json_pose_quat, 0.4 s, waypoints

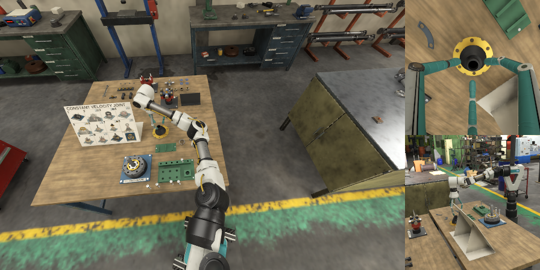R 532 -669 98, 0 0 -100, 79 62 0, 56, tips 0 -35 200, 30 17 199, -30 17 200. Base. Head -76 56. Camera 50 -81 986, 13 -54 -83, -97 -24 0
{"arm": {"position": [0.532, -0.669, 0.098], "rotation": [0.003, -0.437, -0.900, -0.001], "gripper": 0.056, "thumb": [0.000, -0.035, 0.200], "index": [0.030, 0.017, 0.199], "middle": [-0.030, 0.017, 0.200]}, "base": [0.000, 0.000, 0.000], "head": [-1.325, 0.977]}

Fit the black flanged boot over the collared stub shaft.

{"arm": {"position": [0.533, -0.667, 0.067], "rotation": [0.002, -0.437, -0.899, -0.001], "index": [0.029, 0.017, 0.199]}}
